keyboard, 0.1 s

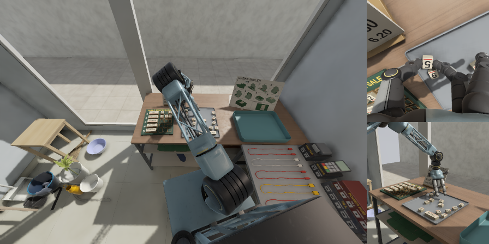R 37 865 863, 3 100 -1, 88 -3 -48, 23, tips 0 -25 176, 30 115 165, 0 21 178, -30 114 166. Camera 908, 0 78 62, 100 0 0

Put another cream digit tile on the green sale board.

> a1 r11 s1 q2 x15
